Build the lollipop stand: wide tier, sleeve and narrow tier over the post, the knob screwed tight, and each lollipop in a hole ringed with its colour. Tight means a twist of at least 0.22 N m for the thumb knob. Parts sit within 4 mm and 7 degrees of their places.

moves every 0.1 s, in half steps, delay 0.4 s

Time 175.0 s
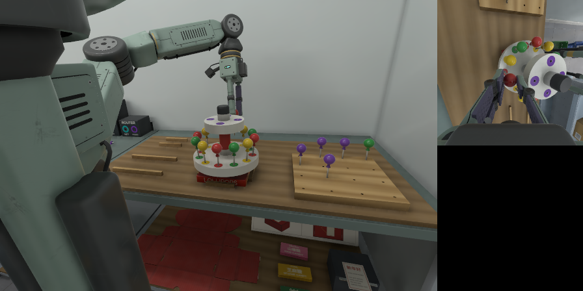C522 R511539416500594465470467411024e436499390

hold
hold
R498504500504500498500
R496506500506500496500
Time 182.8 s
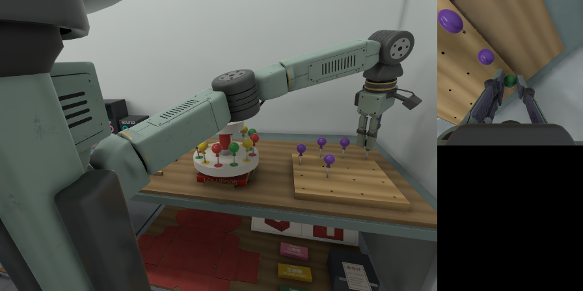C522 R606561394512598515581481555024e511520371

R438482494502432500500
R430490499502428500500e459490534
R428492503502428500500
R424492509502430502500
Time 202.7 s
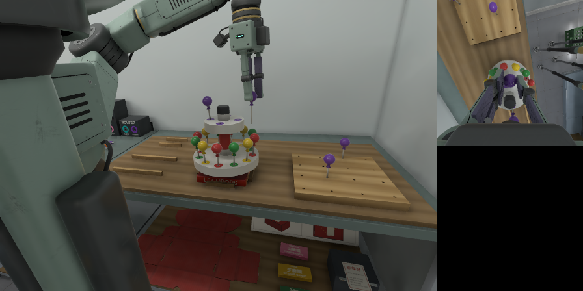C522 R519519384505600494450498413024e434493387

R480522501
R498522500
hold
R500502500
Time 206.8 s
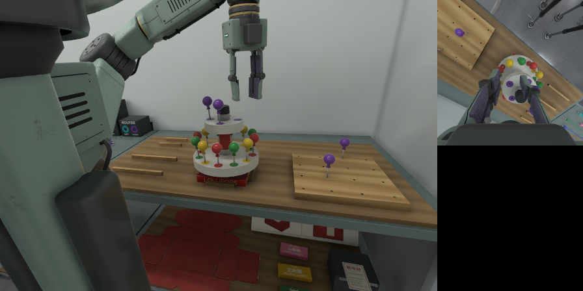C522 R519520380500600500405500470038e436498390

R570522491500572506500e572500489
R572524491498572506500e574504487
R576526491498572506500e575504483
R576522491498572508500e575500477
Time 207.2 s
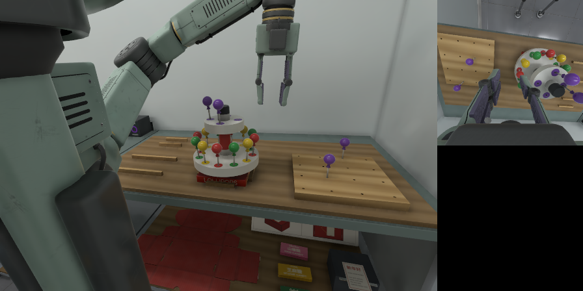C522 R534524378495600502402495521038e455501392

R576518489496572508500e575498471
R576506489496572508500e575490461
R576494491494572508500e574480449
R574488491494568508500e572476441
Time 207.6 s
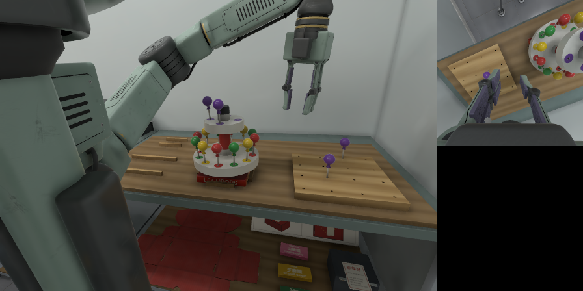C522 R549529376491600504426491566038e470502389

R570492491494564506500e568480441
R552522492496550504500e545498466
R526570497498526502500e510520506
R506606502
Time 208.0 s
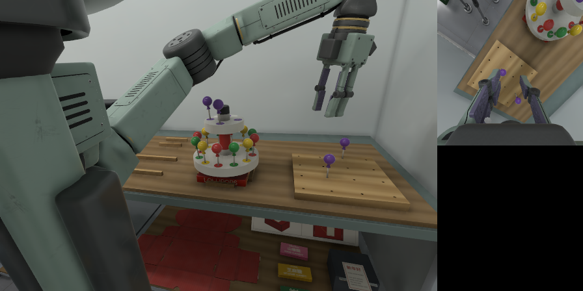C522 R565529373486599506469490595038e487500380

R498612502
R494592500
R488566500
R486536501
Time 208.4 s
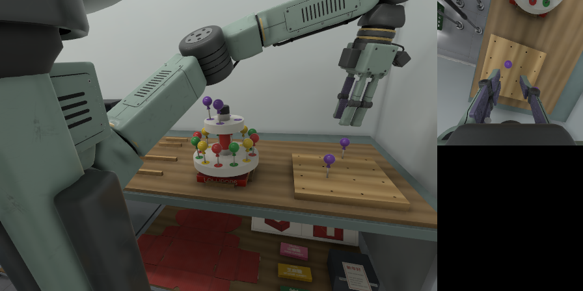C522 R574538372484598508498492600038e496500373

hold
R498502500
hold
hold
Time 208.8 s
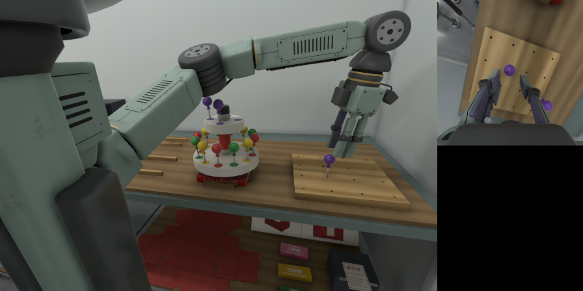C522 R572555372485598508497492600038e493507380

R492512500
R486524499500500498496
R484526501
R488516500
R492508500
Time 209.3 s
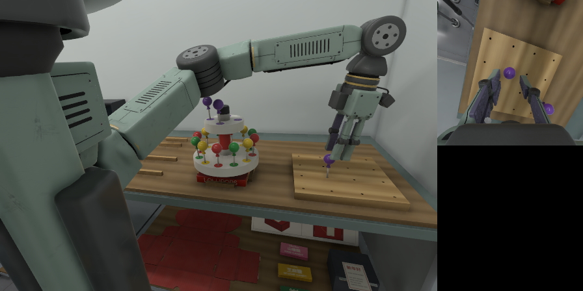C522 R571556372485599507497492600038e492507381

hold
hold
R500500500500500500487
hold
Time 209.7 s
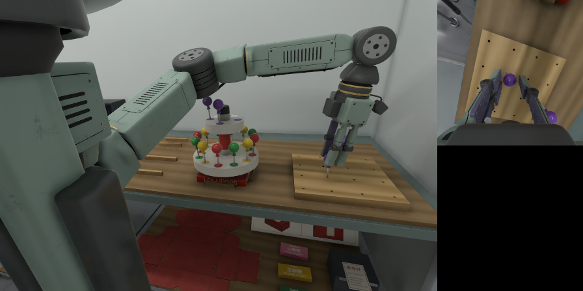C522 R569561372486599507497492600034e489508384

hold
hold
hold
hold
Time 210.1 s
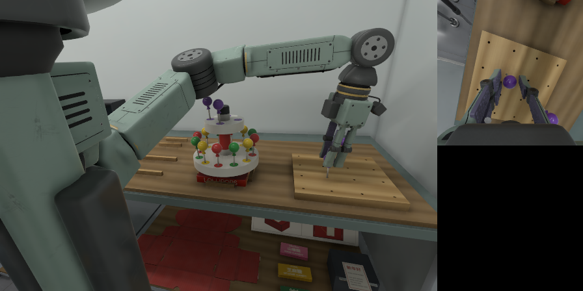C522 R568561372486599507497492600033e488509384

R500500500500500500496
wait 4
Re498490496
Re500474488
Re497464482
hold
hold
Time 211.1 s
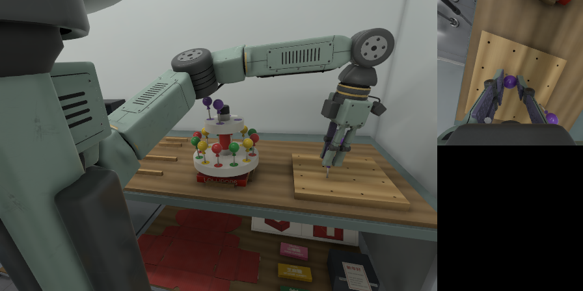C522 R568561372486599507497492600025e488509384

hold
R502480500
R498458502500504500500e502500500
R482436511500514500500e484492505
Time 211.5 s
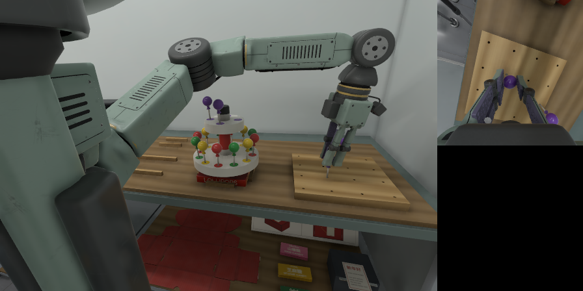C522 R568561372486599508497492600025e488503382

R463432521500526500500
R441434532502540498500
R427440539502548496500
R420444543500552498500
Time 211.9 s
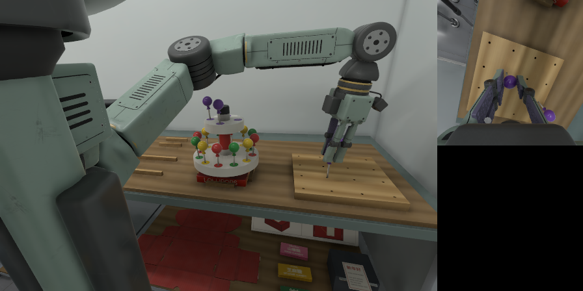C522 R568557372486599507498492600024e488503382

R418442545500554498500
R420442543500556498500
R420442543500558498500
R420446545498560498500
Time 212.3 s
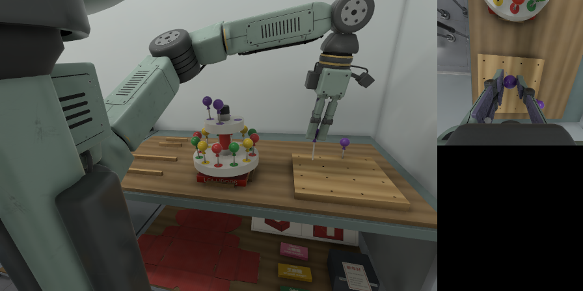C522 R558544378490599512523491597024e475498385

R418446545498560498500
R418448545498558498500e418510505
R418448543498558498500e424510501
R418450541498556498500
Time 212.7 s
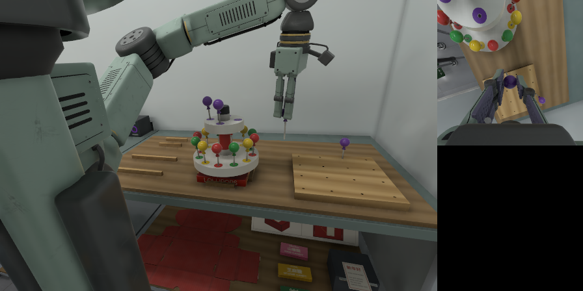C522 R541532387498599514559490580024e456496389

R417454539498554498500
R423466537498550500500
R435484529498542500500e454516498
R463506517498526500500e460504492
